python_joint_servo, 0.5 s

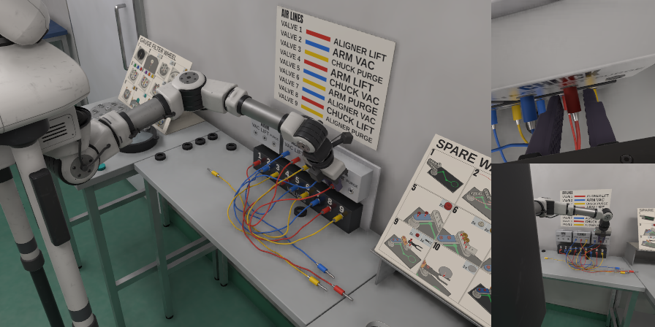R joints -3 101 97 85 107 78 -81, 794 -377 157, 49 -5 -87, -10 -100 0, 23. Torso joints 687. Camera -101 -963 917, 57 60 -55, 72 -69 -1
arm.servo_j([-0.047, 1.769, 1.701, 1.488, 1.873, 1.353, -1.406])
arm.gripper.move(0.023)
torso.move(0.687)

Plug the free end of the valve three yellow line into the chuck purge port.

arm.servo_j([-0.118, 1.799, 1.642, 1.658, 1.845, 1.308, -1.275])
